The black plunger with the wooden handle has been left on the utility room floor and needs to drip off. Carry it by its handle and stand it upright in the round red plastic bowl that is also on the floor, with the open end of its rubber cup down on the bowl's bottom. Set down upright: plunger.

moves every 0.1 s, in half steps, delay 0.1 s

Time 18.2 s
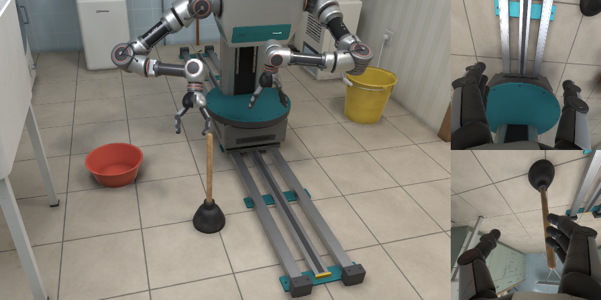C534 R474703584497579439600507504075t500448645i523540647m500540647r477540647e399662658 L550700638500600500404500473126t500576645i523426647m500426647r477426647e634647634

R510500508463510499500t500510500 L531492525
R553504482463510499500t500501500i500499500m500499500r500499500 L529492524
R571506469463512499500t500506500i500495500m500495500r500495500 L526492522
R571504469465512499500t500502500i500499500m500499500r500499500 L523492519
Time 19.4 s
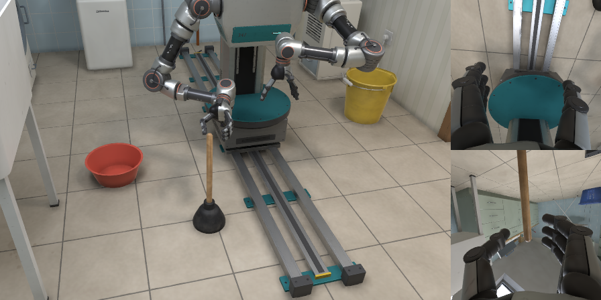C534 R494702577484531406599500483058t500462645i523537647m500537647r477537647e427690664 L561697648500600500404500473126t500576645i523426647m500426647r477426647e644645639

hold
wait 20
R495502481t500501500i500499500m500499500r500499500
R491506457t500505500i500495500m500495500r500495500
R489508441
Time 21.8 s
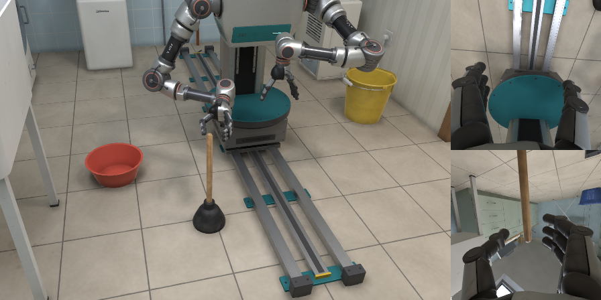C534 R493703574484531407599500483057t500462645i523536647m500536647r477536647e427689662 L561697648500600500404500473126t500576645i523426647m500426647r477426647e644645639

R485508436t500505500i500495500m500495500r500495500
R487510443t500505500i500495500m500495500r500495500
R490506453t500505500i500495500m500495500r500495500
R493504467t500505500i500495500m500495500r500495500
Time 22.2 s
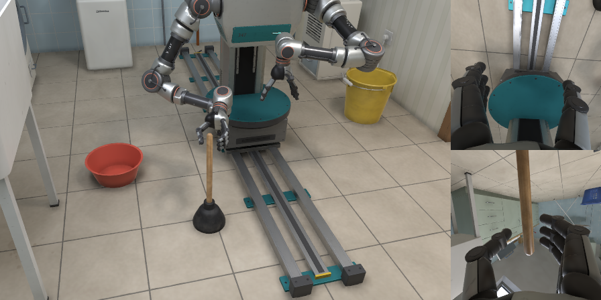C534 R491705561483531407598500483046t500467645i523530647m500530647r477530647e428688656 L561697648500600500404500473126t500576645i523426647m500426647r477426647e644645639

R497504480t500505500i500495500m500495500r500495500
R498502492t500505500i500495500m500495500r500495500
Rt500505500i500495500m500495500r500495500
Rt500505500i500495500m500495500r500495500
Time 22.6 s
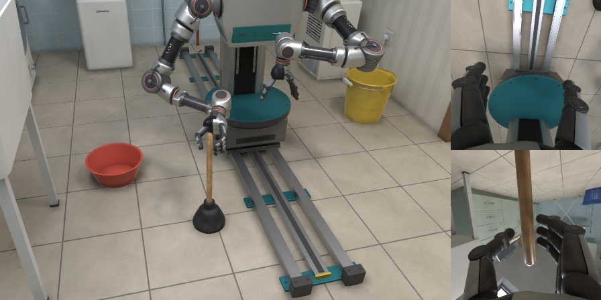C534 R490706557484532407598500483035t500472645i523525647m500525647r477525647e428688655 L561697648500600500404500473126t500576645i523426647m500426647r477426647e644645639

Rt500505500i500495500m500495500r500495500
Rt500505500i500495500m500495500r500495500
Rt500505500i500495500m500501500r500495500
R500500498t500505500i500495500m500502500r500495500
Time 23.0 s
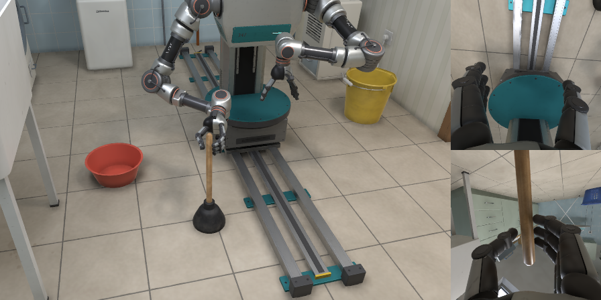C534 R490705557484532407599500483026t500477645i523520647m500521647r477520647e428688655 L561697648500600500404500473126t500576645i523426647m500426647r477426647e644645639

Rt500505500i500495500m500502500r500495500
R500500500t500503500i500501500r500499500
Rt500510496i500495498m500494498r500495498
Rt500520491i500489496m500488497r500489496
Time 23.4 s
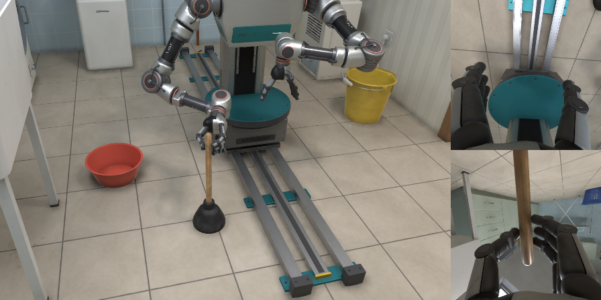C534 R490705557484532407599500483024t500481645i523518647m500522647r477517647e428688655 L561697648500600500404500473126t500576645i523426647m500426647r477426647e644645639

Rt500526486i500483493m500484495r500484493
Rm500487496
Rt500525487i500483493m500487495r500484493
Rr500484494
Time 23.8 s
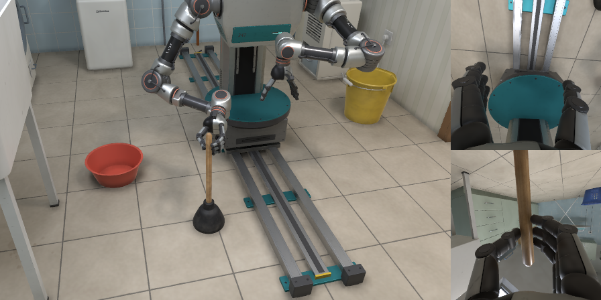C534 R490706557484532407599500483016t500484644i523516646m500518646r477515646e428688655 L561697648500600500404500473126t500576645i523426647m500426647r477426647e644645639

hold
Ri500484494m500488496
hold
hold
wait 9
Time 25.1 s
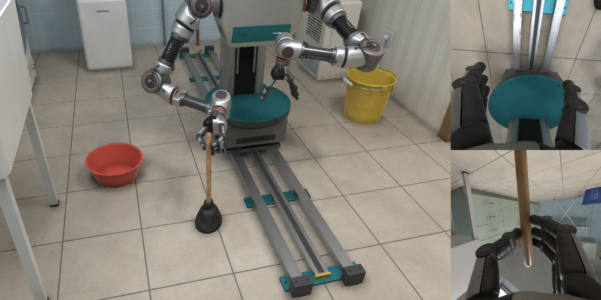C534 R490706557484531406599500483013t500485643i523515646m500516645r477513646e428688655 L561697648500600500404500473126t500576645i523426647m500426647r477426647e644645639

hold
hold
hold
hold
hold
hold
hold
hold
hold
hold
Rt500523489r500487495
hold
hold
hold
hold
hold
hold
hold
hold
hold
hold
hold
hold
hold
hold
Rt500522489i500484493
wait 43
Rt500521490i500483492m500489496r500486494
hold
hold
hold
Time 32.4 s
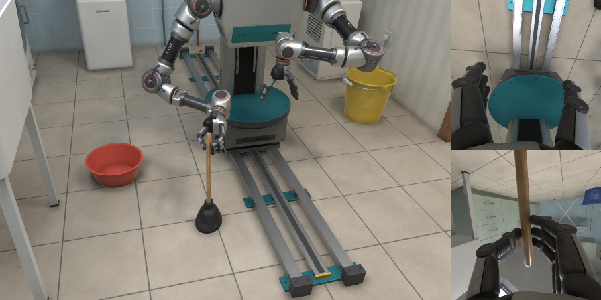C534 R490706557484531406599500483013t500485644i523514646m500515645r477513646e428688655 L561697648500600500404500473126t500576645i523426647m500426647r477426647e644645639

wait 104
Ri500483492m500488495r500487495
hold
hold
hold
hold
hold
hold
hold
hold
hold
hold
hold
hold
hold
hold
hold
hold
hold
hold
hold
hold
hold
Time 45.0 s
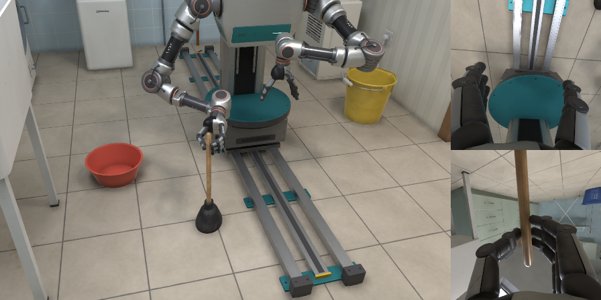C534 R490706557484531406599500483013t500485644i523514646m500515645r477513646e428688655 L561697648500600500404500473126t500576645i523426647m500426647r477426647e644645639

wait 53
Rt500521491
hold
hold
hold
hold
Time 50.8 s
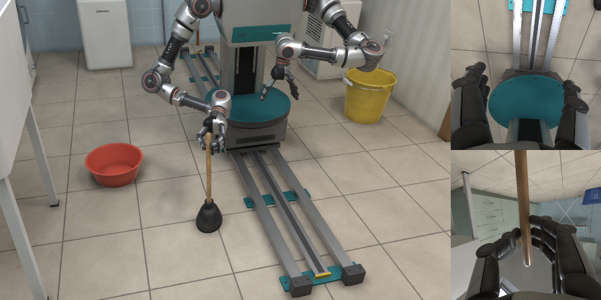C534 R490706557484531406599500483013t500484644i523513645m500515645r477513646e428688655 L561697648500600500404500473126t500576645i523426647m500426647r477426647e644645639

hold
Rt500522489m500490496r500488495
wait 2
R498486500500502500500
R494472501500504500500
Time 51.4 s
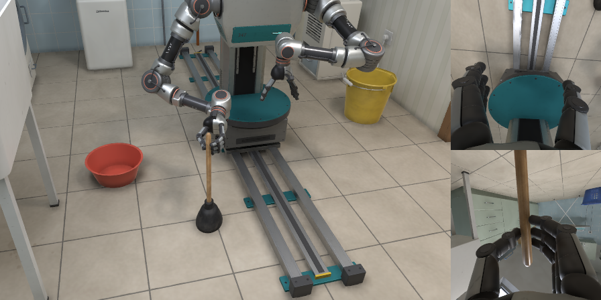C534 R490705557483532407598500482013t500484644i523513645m500515645r477513645e428688655 L561697648500600500404500473126t500576645i523426647m500426647r477426647e644645639

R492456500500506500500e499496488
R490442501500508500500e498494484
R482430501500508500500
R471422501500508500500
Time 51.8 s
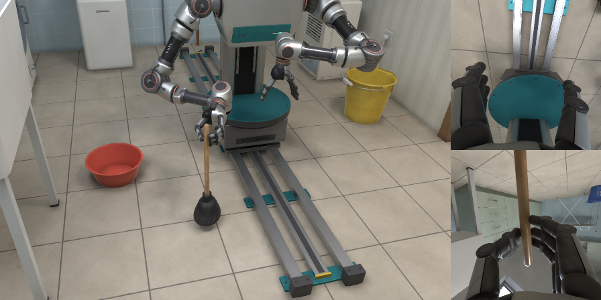C534 R487693557479532408597500477013t500484644i523513645m500515645r477513645e427687652 L561697648500600500404500473126t500576645i523426647m500426647r477426647e644645639

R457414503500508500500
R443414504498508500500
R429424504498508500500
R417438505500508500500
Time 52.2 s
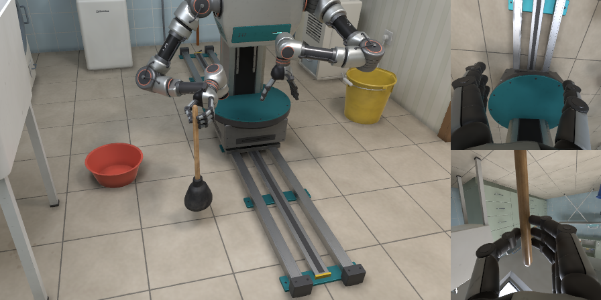C534 R474674558474532409596500472011t500485644i523510644m500514644r477514646e420682650 L561697648500600500404500473126t500576645i523426647m500426647r477426647e644645639

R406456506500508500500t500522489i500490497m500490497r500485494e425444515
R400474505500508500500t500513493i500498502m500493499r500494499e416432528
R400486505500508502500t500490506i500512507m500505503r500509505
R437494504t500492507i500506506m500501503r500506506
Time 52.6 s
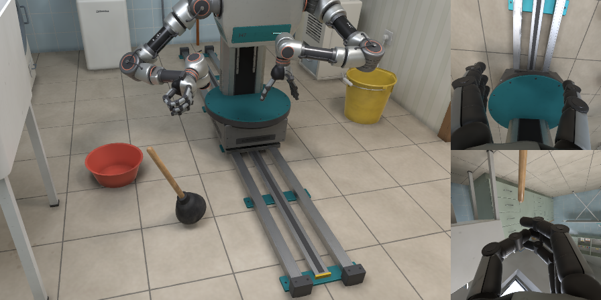C534 R453667559469532410594500467000t500499639i523502642m500512645r477501642e402667657 L561697648500600500404500473126t500576645i523426647m500426647r477426647e644645639

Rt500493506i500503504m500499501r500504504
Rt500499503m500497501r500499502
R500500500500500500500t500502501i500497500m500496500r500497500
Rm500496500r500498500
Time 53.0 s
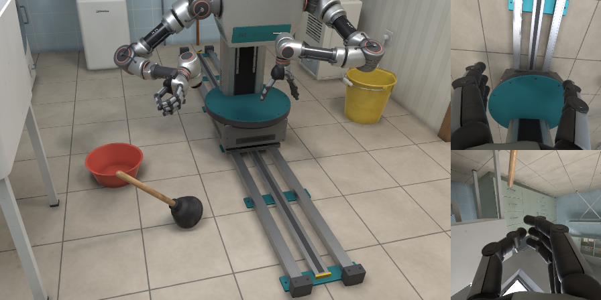C534 R450667560468532411594500467000t500493645i523505646m500511647r477505647e400665658 L561697648500600500404500473126t500576645i523426647m500426647r477426647e644645639

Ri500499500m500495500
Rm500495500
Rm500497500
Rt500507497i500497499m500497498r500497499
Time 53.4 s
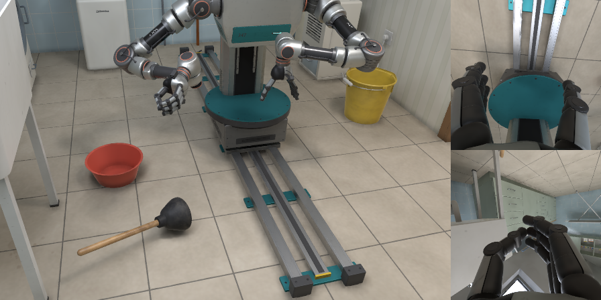C534 R450667560468532411594500467000t500493645i523504646m500508647r477504646e400665658 L561697648500600500404500473126t500576645i523426647m500426647r477426647e644645639

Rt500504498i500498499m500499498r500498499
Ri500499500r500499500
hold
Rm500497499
